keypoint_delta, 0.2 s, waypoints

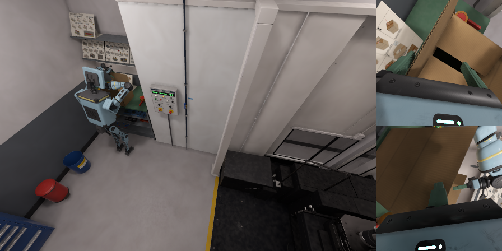R -1211 1307 1940, -40 50 77, -51 -81 27, 0. L -1220 1317 2246, 52 85 3, 6 0 -100, 110. Base. Camera 2589, 0 75 66, 100 0 0

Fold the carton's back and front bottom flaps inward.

R510529580500502500500502500 L490518449504499502496501502 B500500500
